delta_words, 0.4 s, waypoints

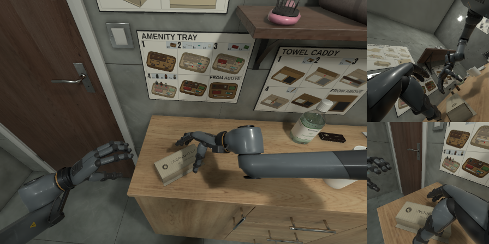R 15 484 317, -50 84 -20, -44 -6 89, 96, tips 17 -12 122, 29 104 124, 6 106 124, -18 106 121. L -190 452 261, 78 50 38, -43 86 -26, 85, tips 16 4 124, 28 -97 125, 6 -98 125, -17 -97 121. Base. Camera 1387, 0 71 71, 100 0 0

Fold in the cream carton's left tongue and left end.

R right 71 up 21 near 13 tipaway 3 cw 8 tipleft 4t500500500i500501500m500500500r500499500 L right 1 tipaway 0 open 1t500500500i500500500m500500500r500500500 B500500500
